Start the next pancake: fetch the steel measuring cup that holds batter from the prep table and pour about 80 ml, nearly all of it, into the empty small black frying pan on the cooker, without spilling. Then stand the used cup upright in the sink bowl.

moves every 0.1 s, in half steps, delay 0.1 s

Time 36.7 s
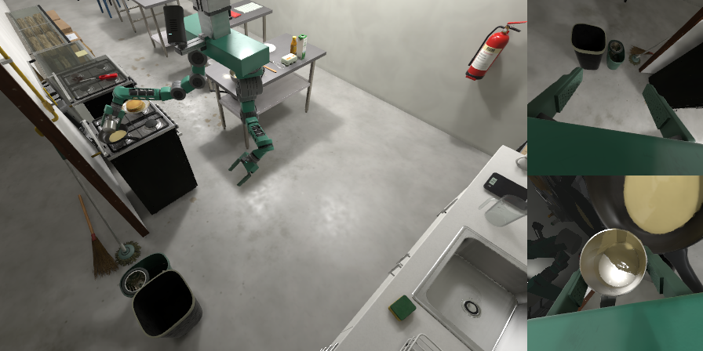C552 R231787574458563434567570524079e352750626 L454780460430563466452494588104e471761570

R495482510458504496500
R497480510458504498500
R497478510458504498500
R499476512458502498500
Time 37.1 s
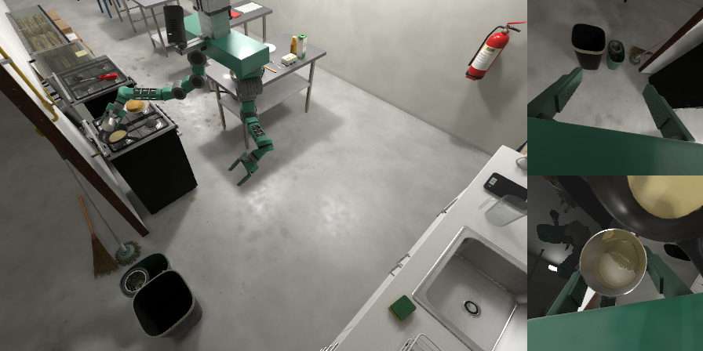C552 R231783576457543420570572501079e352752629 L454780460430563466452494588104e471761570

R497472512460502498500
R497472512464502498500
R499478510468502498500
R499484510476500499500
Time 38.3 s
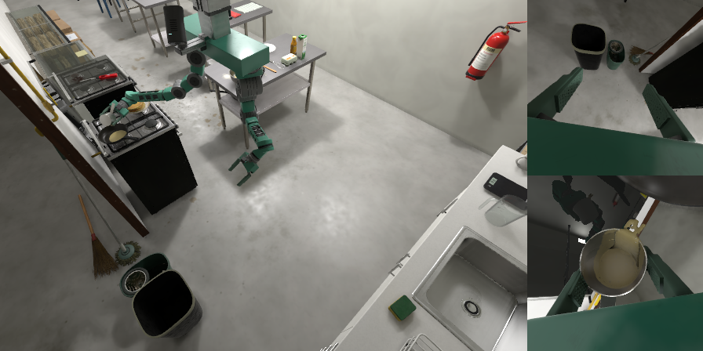C552 R230775580457508410571564472079e350753633 L454780460430563466452494588104e471761570

R500496502494500500500
R500496502494500500500
R500496502
R500498502496500500500
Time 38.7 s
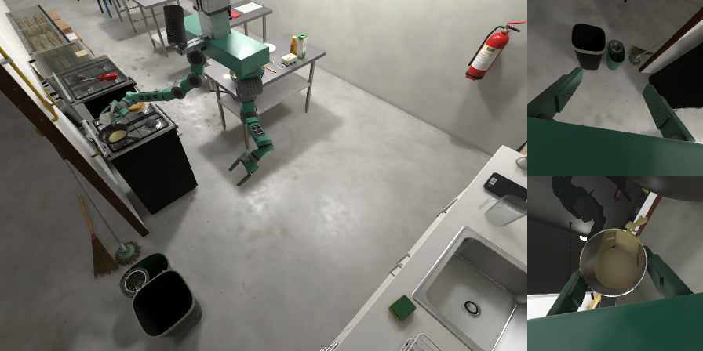C552 R230775580457505410571563469079e350753633 L454780460430563466452494588104e471761570

R500496502496500500500
R500498502496500500500
hold
hold
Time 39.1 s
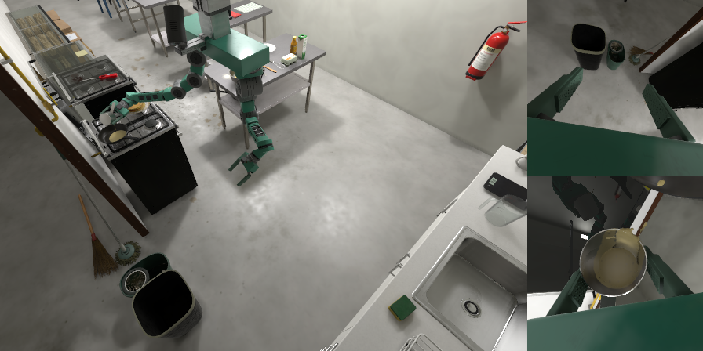C552 R230774581457503410571562468079e350753633 L454780460430563466452494588104e471761570

hold
hold
hold
hold
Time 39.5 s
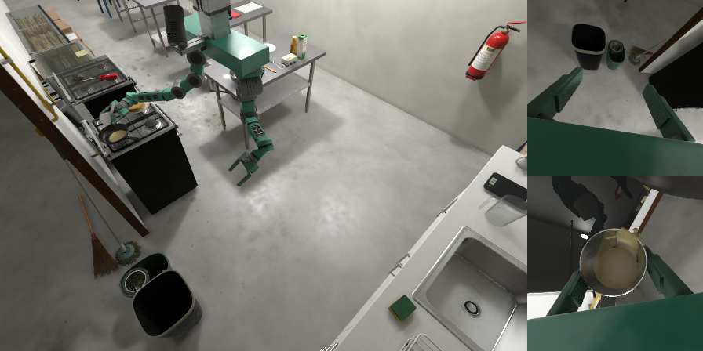C552 R230774581457503410571562468079e350753633 L454780460430563466452494588104e471761570

hold
hold
hold
hold
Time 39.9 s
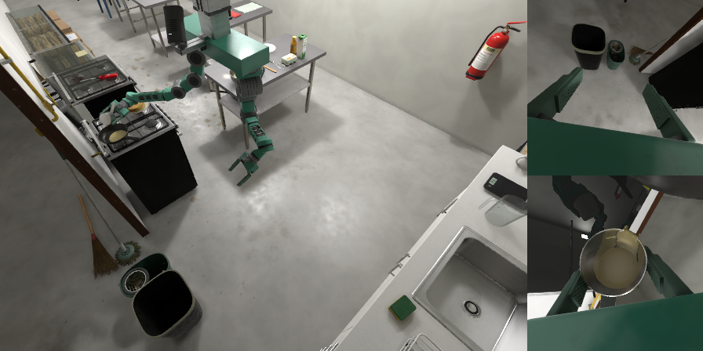C552 R230774581457503410571562468079e350753633 L454780460430563466452494588104e471761570

hold
R498502498504500500500
R498506494512500501500
R499512490522500501500
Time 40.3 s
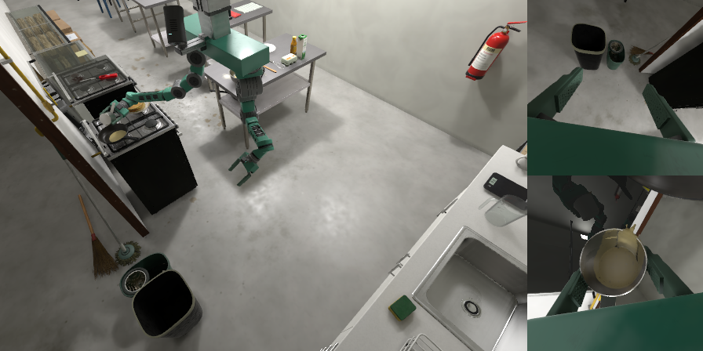C552 R230775580457506410571563470079e350753633 L454780460430563466452494588104e471761570

R501518488530500502500
R501526488536500502500
R501526486540500502500
R501528486542498502500
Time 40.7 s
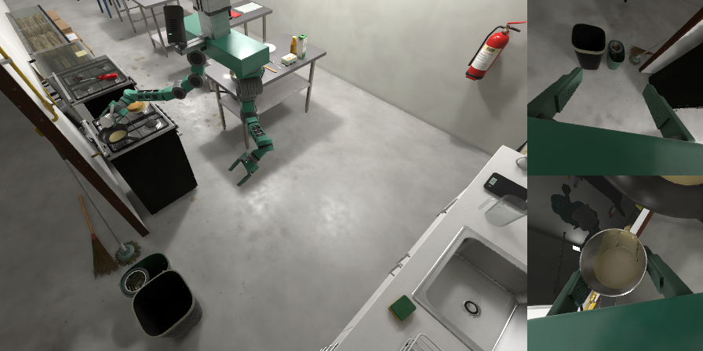C552 R230779578457522413570569483079e351753632 L454780460430563466452494588104e471761570

R501528486542498502500
R501528488542498502500
R503524488542496504500
R503520490542496504500
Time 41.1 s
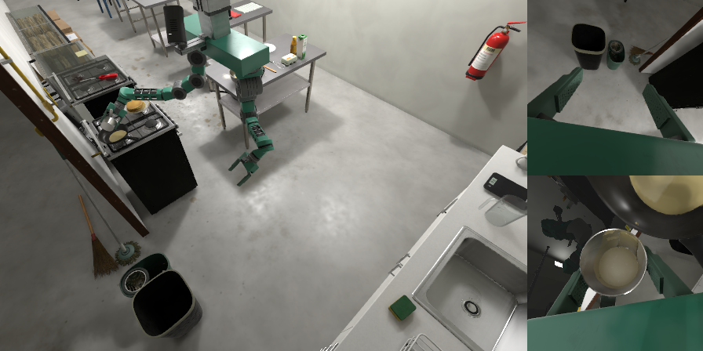C552 R230785575457548423569572507079e352752629 L454780460430563466452494588104e471761570

R503514490542494504500
R502514492542494502500
R502512492542494502500
R504512494542494504500
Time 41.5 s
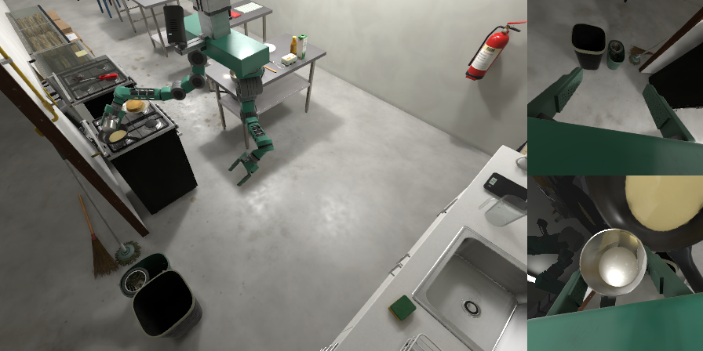C552 R231787574459565436567569527079e351750626 L454780460430563466452494588104e471761570

R506510496542490506500
R506510496540488506500
R504510498540488506500
R506508500540488508500
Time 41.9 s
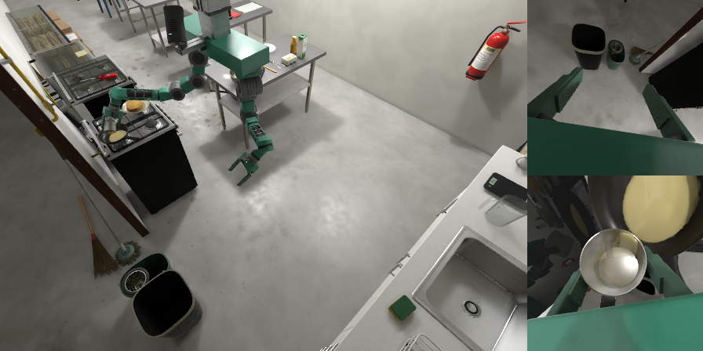C552 R232789573460578453561561550079e350748622 L454780460430563466452494588104e471761570

R506504500539486510500
R508502500537484510500
R506500502537482510500
R506498504536482510500
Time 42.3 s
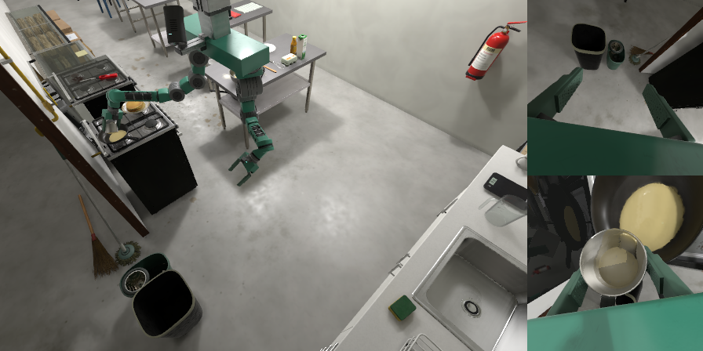C552 R233791573458586471552549570079e350747618 L454780460430563466452494588104e471761570

R506496504535482512500
R506498506533484512500
R506498506531484514500
R504500506529484514500
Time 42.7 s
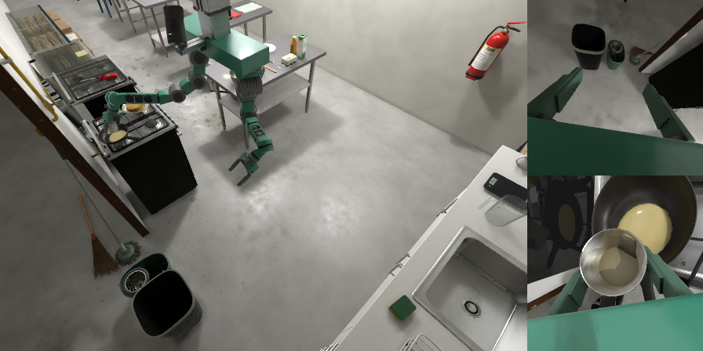C552 R234790574453587488538533587079e352748615 L454780460430563466452494588104e471761570

R506498506529484514500
R518494505527482514500
R538482502523480513500
R570472496517478511500
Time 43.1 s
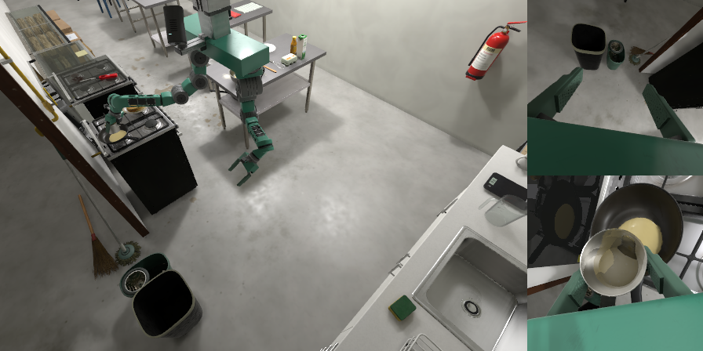C552 R238788575445584497524519595079e358752614 L454780460430563466452494588104e471761570

R595462491511476511500
R609456488509472511500
R613456488510472509500
R613454486510472509500
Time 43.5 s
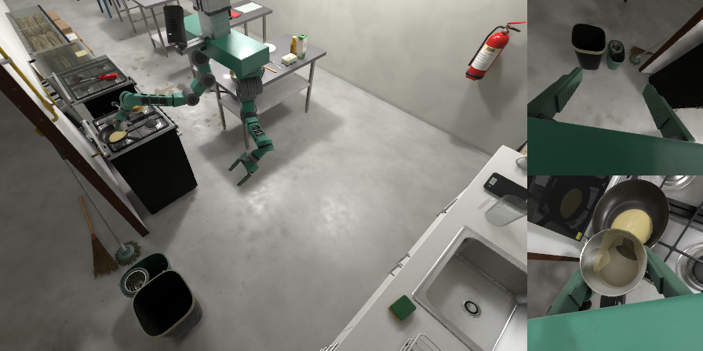C552 R258780573440580494505512599079e376758620 L454780460430563466452494588104e471761570

R613454486510474509500
R615454486508474508500
R613456486508474506500
R603458488508474506500
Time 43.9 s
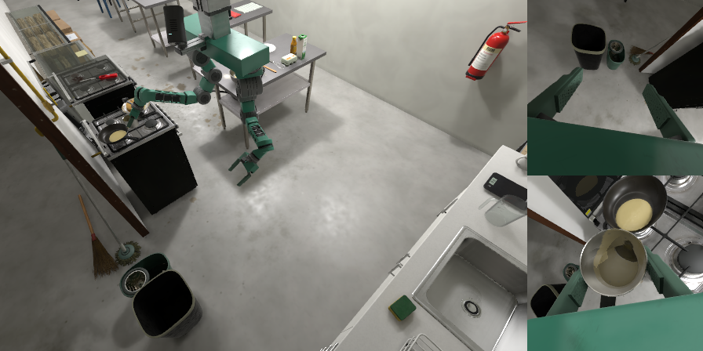C552 R277772571437577488489507599079e388760626 L454780460430563466452494588104e471761570

R589464489508478506500
R567474492506484504500
R546482495504488502500
R522490495
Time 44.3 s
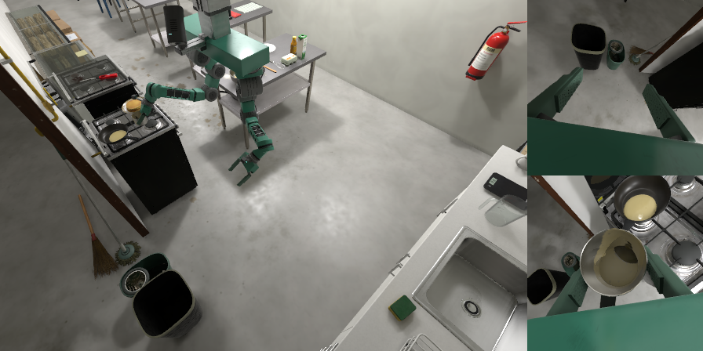C552 R294766569436575483475501597079e401760634 L454780460430563466452494588104e471761570

hold
R502500498
hold
hold
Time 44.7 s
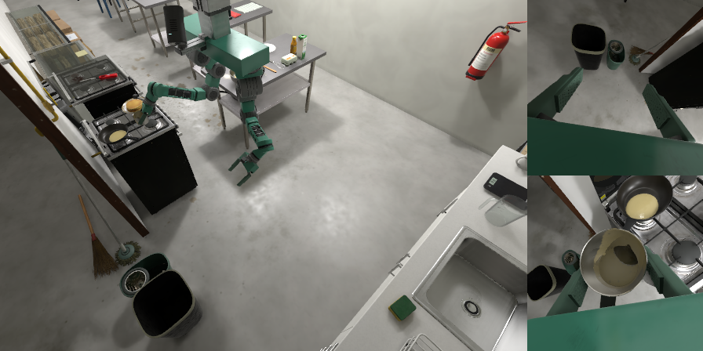C552 R295765569436575482474501597079e401760635 L454780460430563466452494588104e471761570

hold
hold
hold
hold
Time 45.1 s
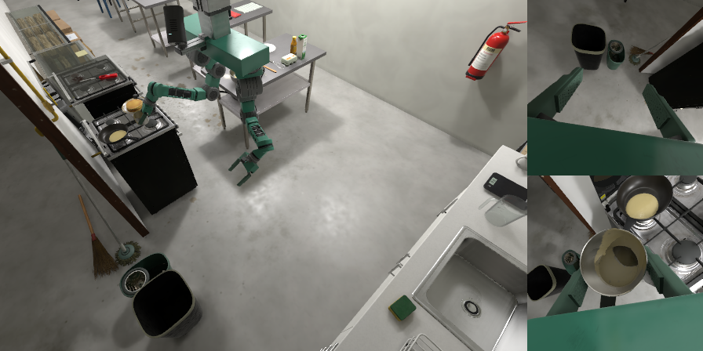C552 R295765569436575482474501597079e401760635 L454780460430563466452494588104e471761570

hold
hold
hold
hold
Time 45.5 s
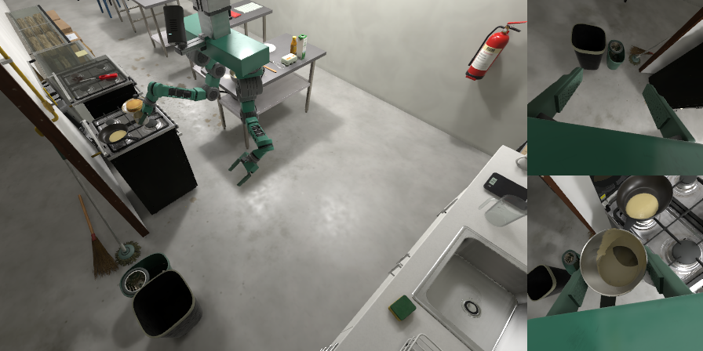C552 R295765569436575482474501597079e401760635 L454780460430563466452494588104e471761570

hold
B501503502
B503507506
B505510510
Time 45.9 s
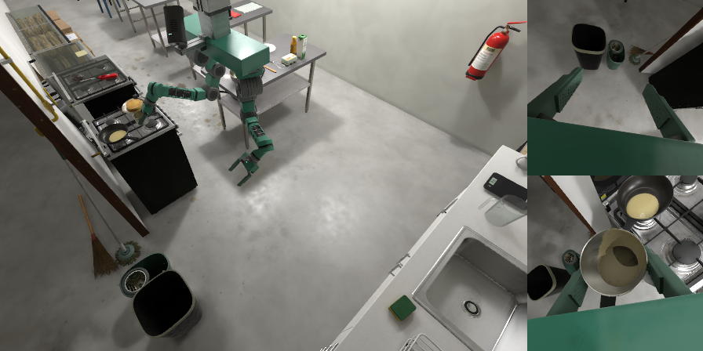C552 R296765567436575482473501596079e401760633 L455780460430563466452494587104e472761569

R500500498 B507514513
B509518516
B511521519
B513524522
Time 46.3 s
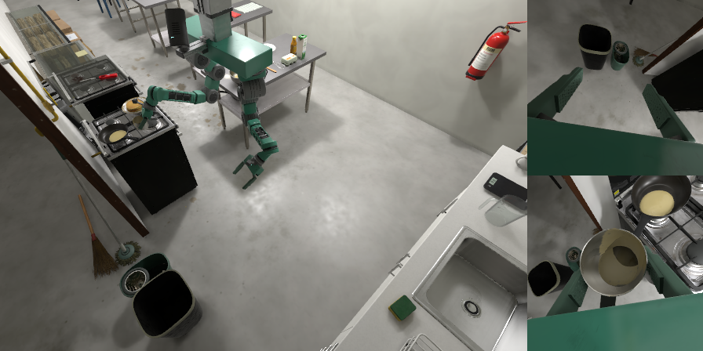C552 R300765552437575479469501595079e402760624 L464780453432563462447494585104e475761563

B514528525
B516532528
B517535532
B519537534
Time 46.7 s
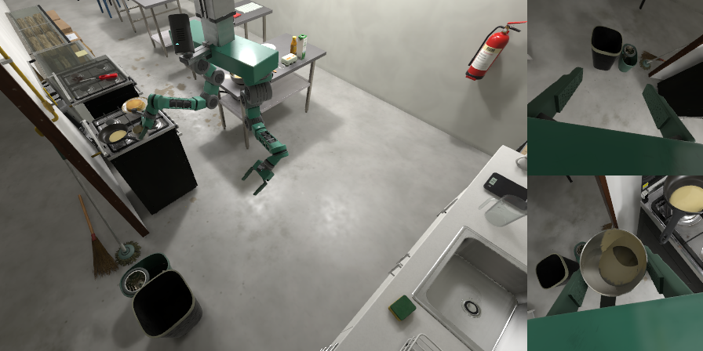C552 R306765531439575475462501593079e403760611 L477780443435563458442494581104e480761555

B520541537
B521544539
B522547542
B524549544
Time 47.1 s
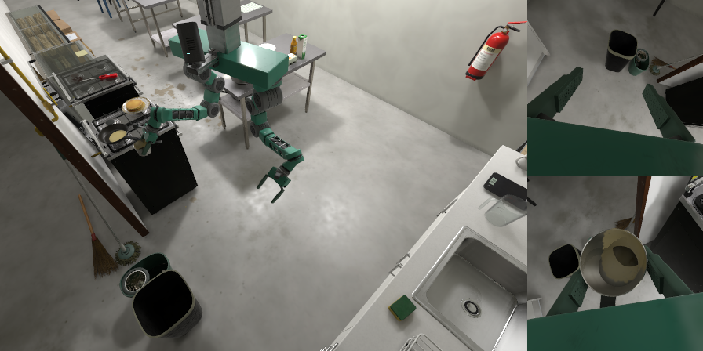C552 R323765493442575467451501587079e408760582 L503780427441563450432494573104e492761538

B525552547
B526555549
B527557551
B528559553
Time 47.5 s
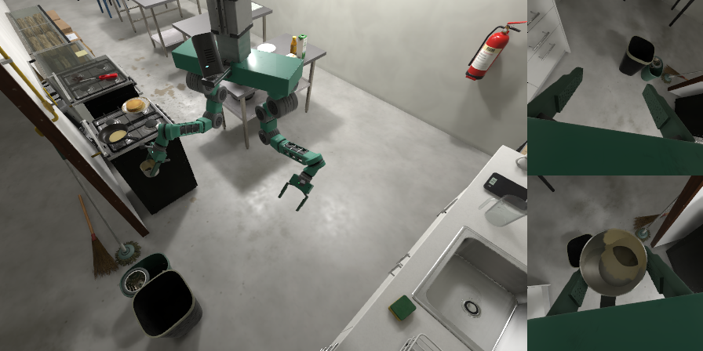C552 R347765452448575459438501579079e419760554 L535780414449563441422494562104e508761522

B528560554
B529563556
B530565558
B531565558
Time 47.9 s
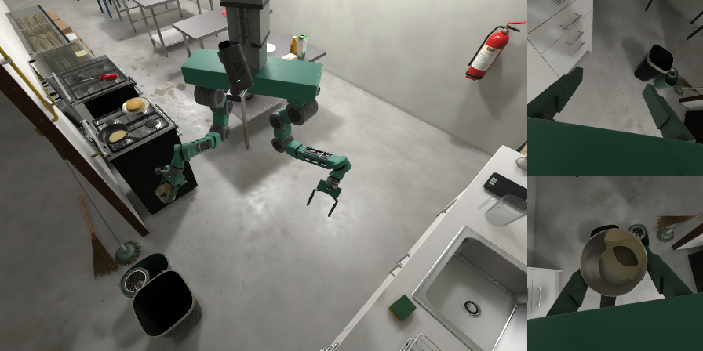C552 R381765411456575451426501568079e435760524 L573780405459563434413494548104e529761507

B531567560
B531567560
B531567560
B532569562
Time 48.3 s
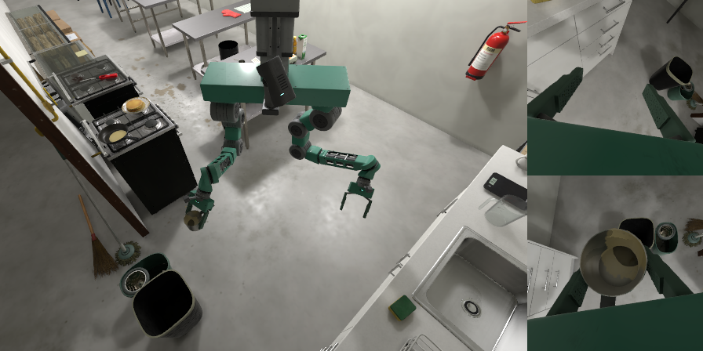C552 R425765374465575444415501553079e458760494 L615780403472563428405494532104e553761495

B533570562
B533570562
B532570562
B531569562
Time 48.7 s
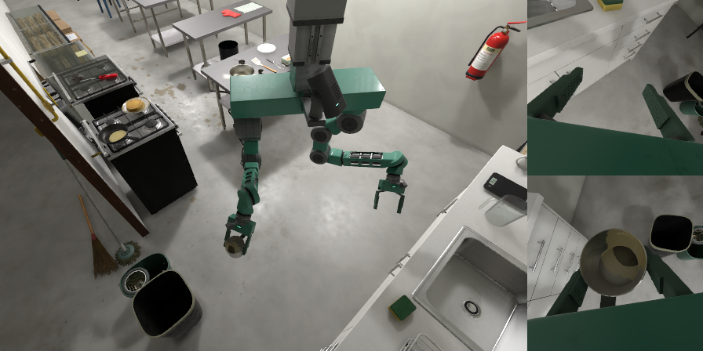C552 R478765344476575438407501537079e487760469 L659780408486563423401494513104e581761487

B532569562
B532569562
B532568561
B531567560
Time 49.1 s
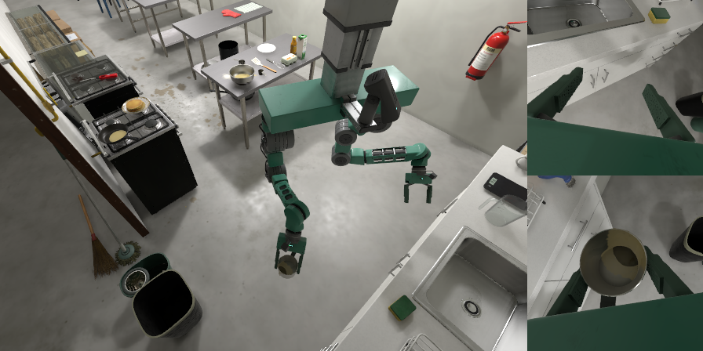C552 R526765327487575435402501521079e512760454 L695780419498563422400494497104e602761485

B530565557
B529563556
B529562556
B529560554
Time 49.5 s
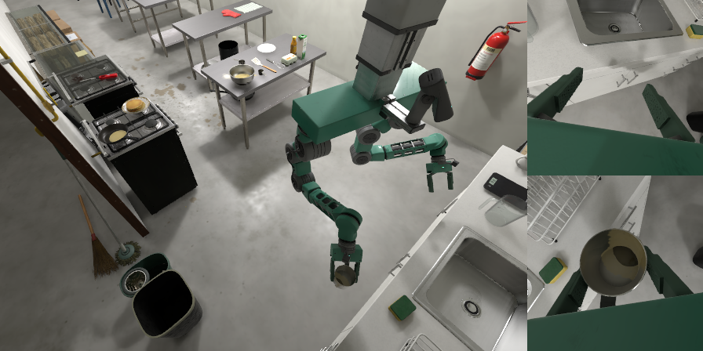C552 R588765318499575434400501502079e554760437 L736780441514563423403494478104e635761487

B528558552
B526556550
B525554548
B525551546
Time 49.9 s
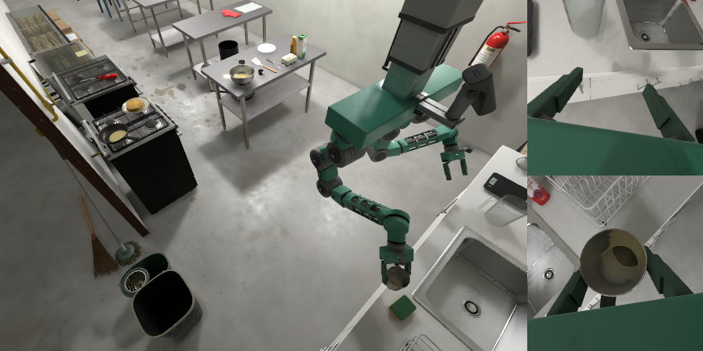C552 R637765319509575434401501486079e585760431 L764780462525563426407494463104e657761493

B524548544
B522546541
B521543538
B519539536
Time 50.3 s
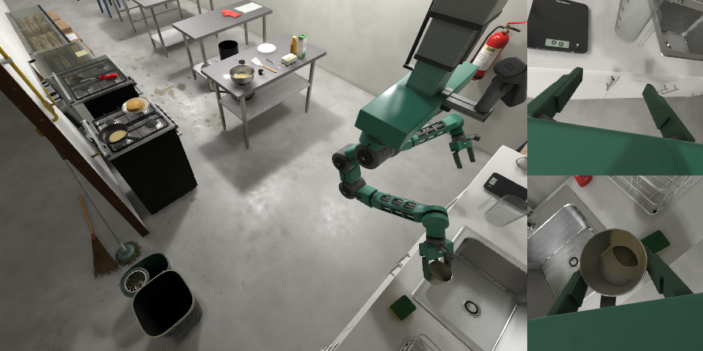C552 R677765325518575436403501474079e611760430 L785780483534563430412494452104e675761500

B518537534
B517534530
B516531527
B514526524
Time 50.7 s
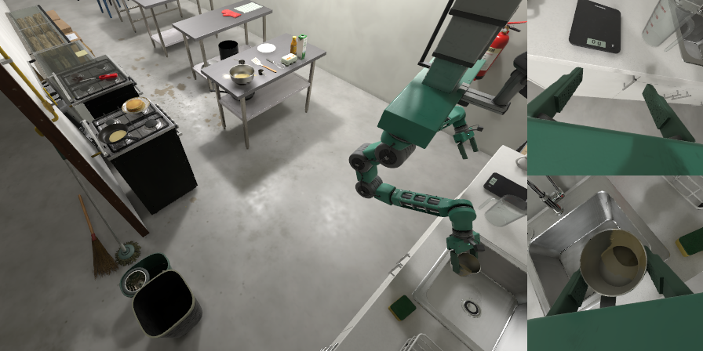C552 R706765333524575438406501465079e630760431 L799780501540563434417494444104e688761507

B512523521
B510520519
B508516515
B506513512
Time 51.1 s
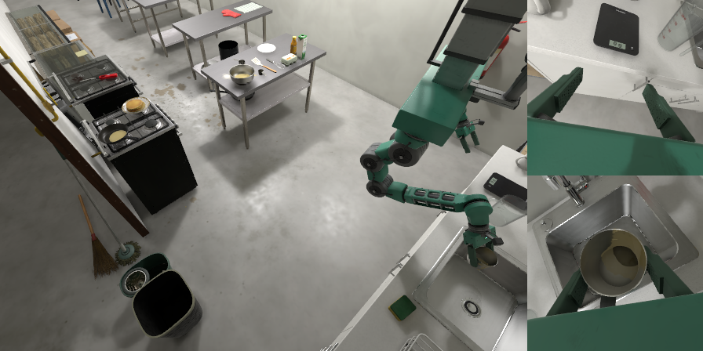C552 R723765339527575439408501460079e642760433 L806780512544563436421494439104e695761512

B505509508
B503505505
hold
hold
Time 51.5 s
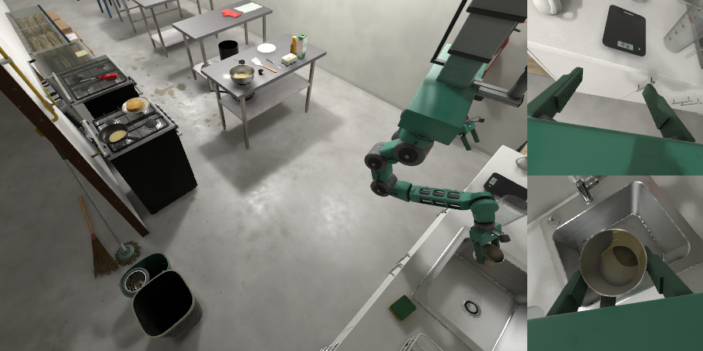C552 R728765340528575440409501458079e645760433 L808780515545563437422494438104e697761513

hold
hold
R500500498
R497508487500504500500
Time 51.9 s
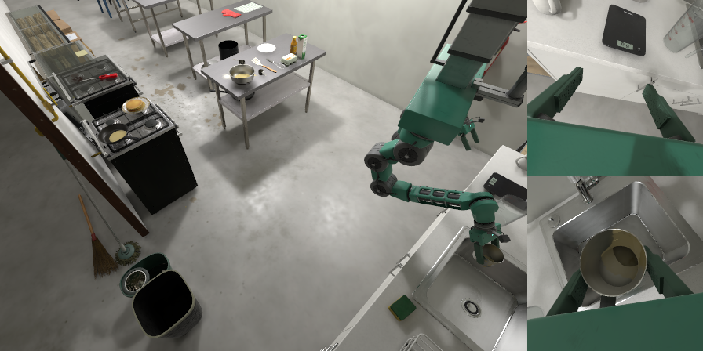C552 R728765340528575440409501458079e645760433 L808780515545563437422494438104e697761513

R492518472500510500500
R485532449500520500500
R479542430500526500500
R475554414500532500500
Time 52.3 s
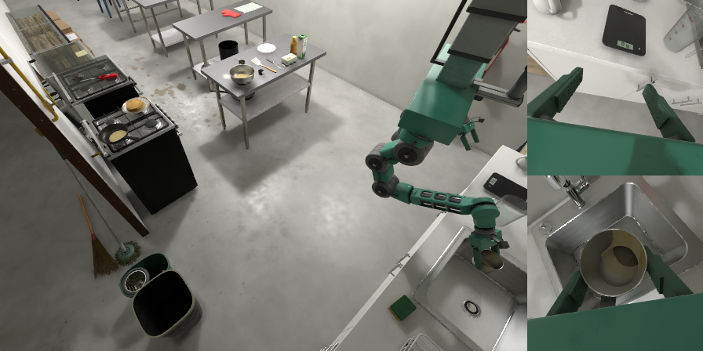C552 R725771332521575437405501469079e648760431 L808780515545563437422494438104e697761513

R473560403500536502500
R471564401498540502500
R471564401498540500500
R474568408498540500500
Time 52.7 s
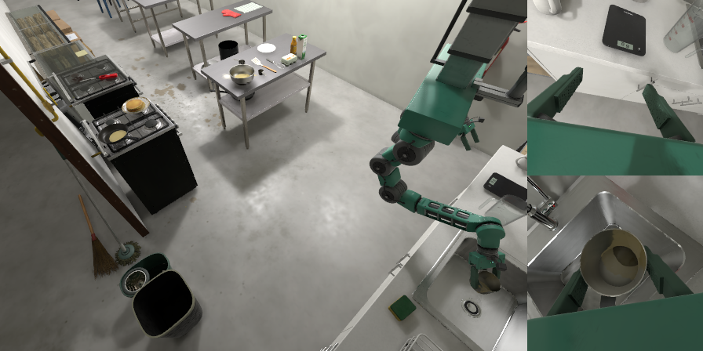C552 R720783312504575434400500494079e656761422 L808780515545563437422494438104e697761513

R482570418500538500500
R496578429500530500500
R508584438500520500500
R521592452498510502500
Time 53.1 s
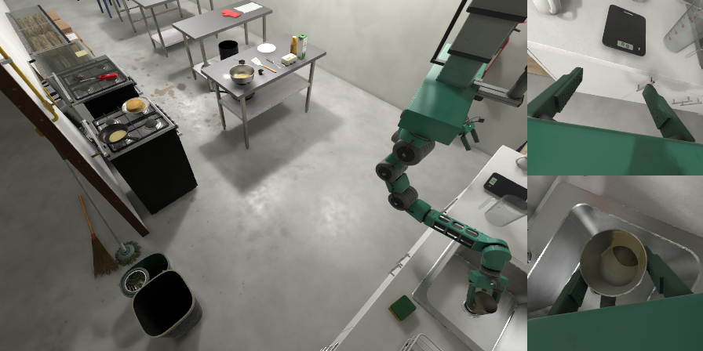C552 R718798298491575435401500515079e664760412 L808780515545563437422494438104e697761513

R531596464
R541598474500500500500
R543598481
R544596486
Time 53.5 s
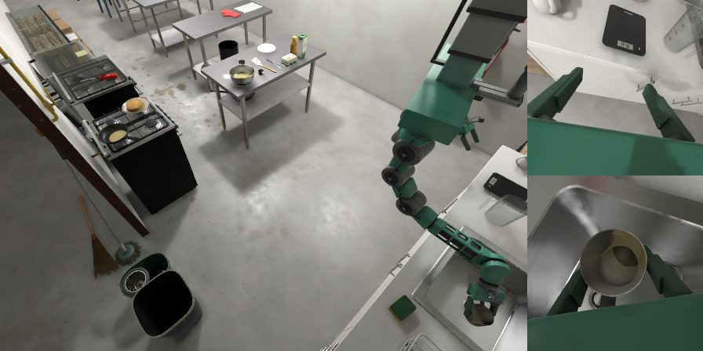C552 R725817291489575435401500517079e671759404 L808780515545563437422494438104e697761513

R540596489
R535594492
R528588494
R521580497
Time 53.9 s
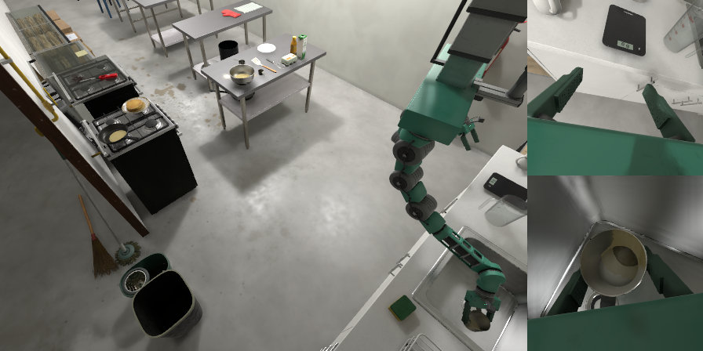C552 R731833289489575435401500517079e677757399 L808780515545563437422494438104e697761513

R515572497
R511554498
R506538499
R502528500
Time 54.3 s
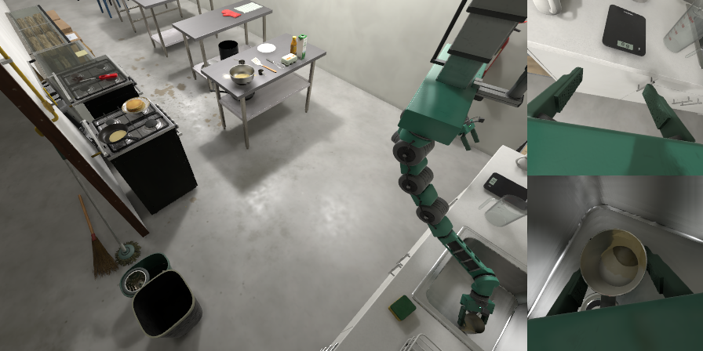C552 R733846289489575435401500516079e684752391 L808780515545563437422494438104e697761513

R500522500
R500512500
hold
hold
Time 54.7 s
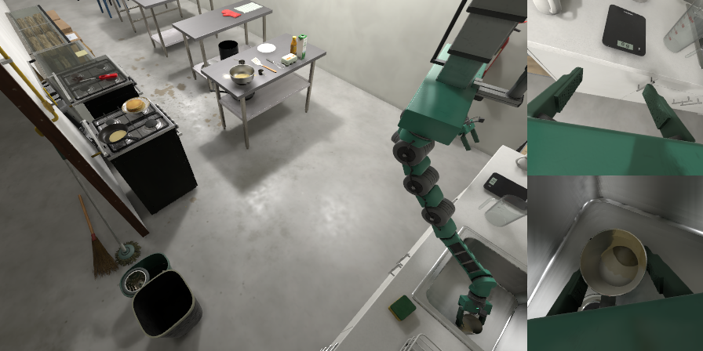C552 R733850289489575435401500516079e688749388 L808780515545563437422494438104e697761513

hold
R500500500
hold
R500504500
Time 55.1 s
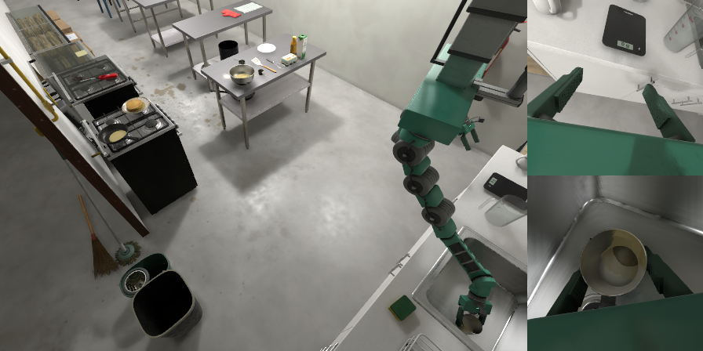C552 R733850289489575435401500516079e688749388 L808780515545563437422494438104e697761513

R500508500
R500500500
hold
hold
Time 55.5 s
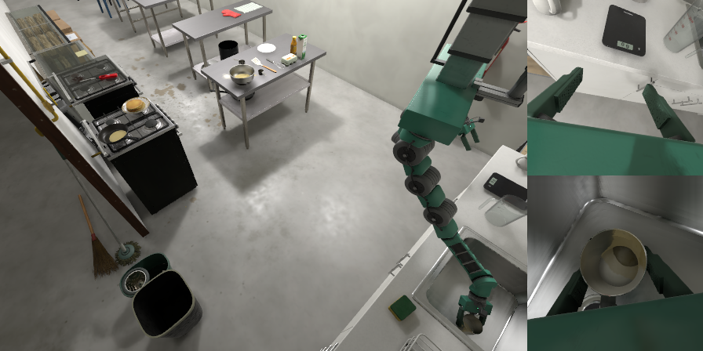C552 R734850289489575435401500516079e688749388 L808780515545563437422494438104e697761513

hold
hold
hold
R500500500500500500520
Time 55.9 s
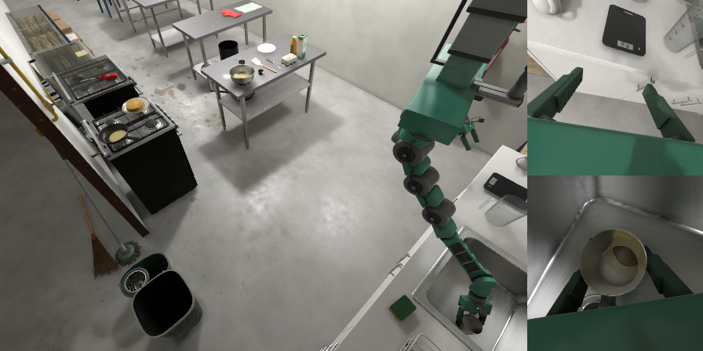C552 R733850289489575435401500516079e688749388 L808780515545563437422494438104e697761513

hold
hold
hold
hold
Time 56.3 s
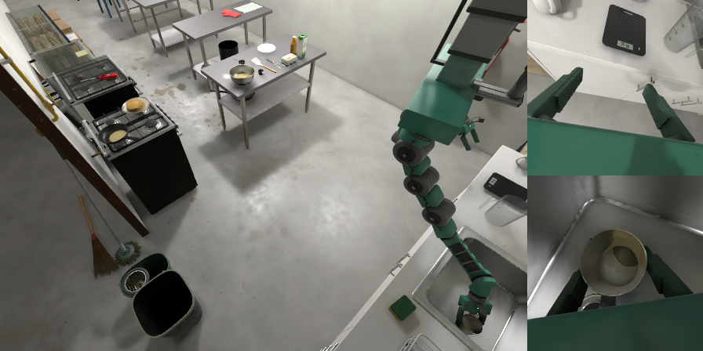C552 R733850289489575435401500516084e688749388 L808780515545563437422494438104e697761513

hold
hold
hold
hold
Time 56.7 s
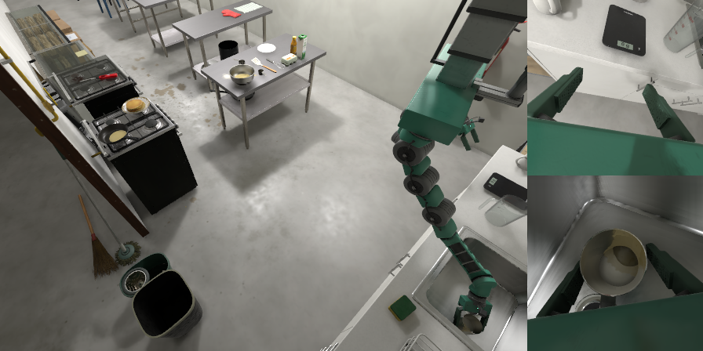C552 R733850289489575435401500516100e688749388 L808780515545563437422494438104e697761513

R501486506
R503468515
R500444527
R495426530
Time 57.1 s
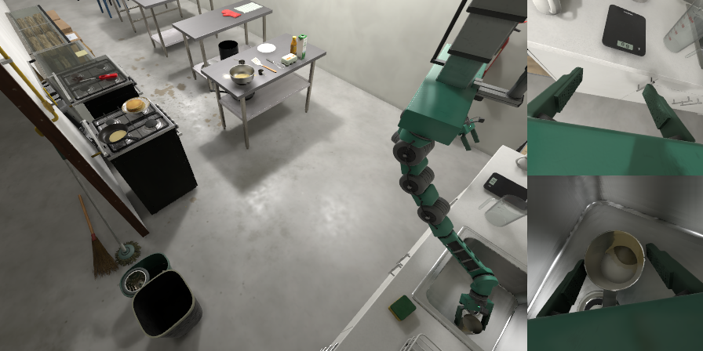C552 R734844291489575435401500516100e683754394 L808780515545563437422494438104e697761513

R484408523
R472400514
R461396509
R455396508
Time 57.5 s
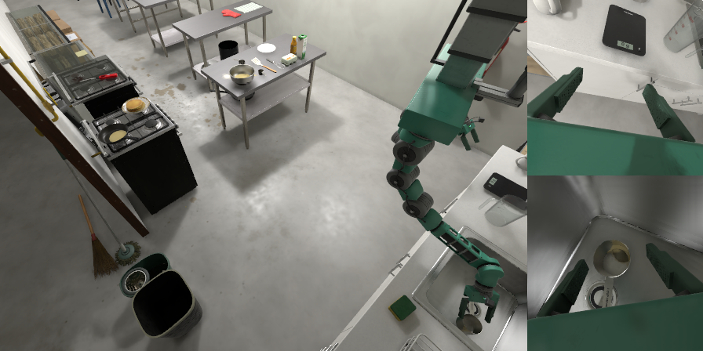C552 R729825295490575435401500516100e673759405 L808780515545563437422494438104e697761513

R452396512
R454398514
R452400520
R453402524
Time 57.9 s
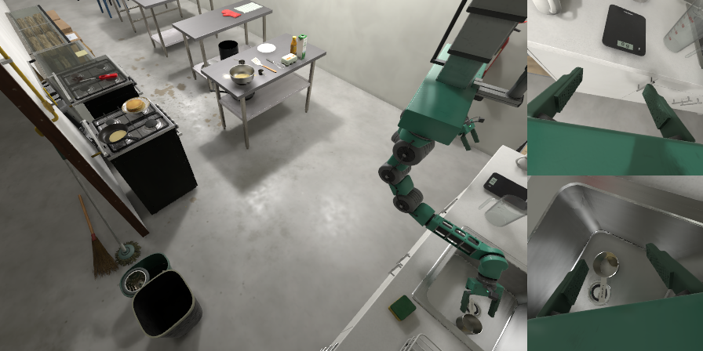C552 R720805298490575435401500516100e665760412 L808780515545563437422494438104e697761513

R453404526
R455410525
R463428520
R474448515
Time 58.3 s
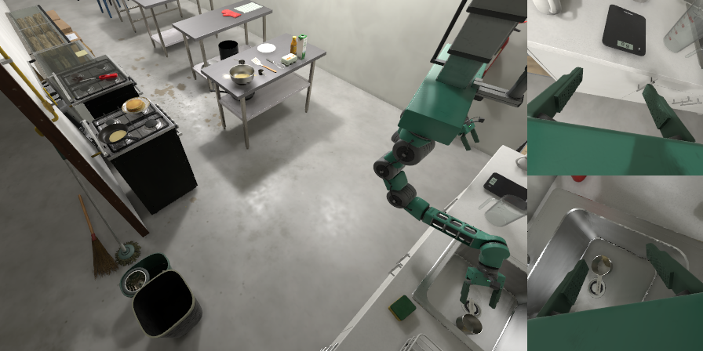C552 R713789303490575435401500516100e661759416 L808780515545563437422494438104e697761513

R484470507
R493488503
hold
R500500500
